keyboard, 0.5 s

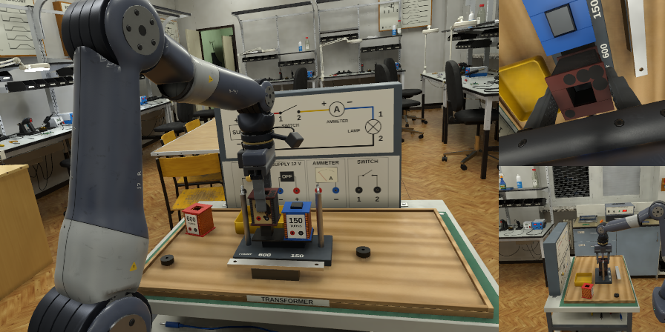R 3 295 760, 0 100 1, -24 1 -97, 58. Camera 1294, -3 27 96, 99 10 0

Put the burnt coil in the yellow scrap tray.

> r97 w8 x5
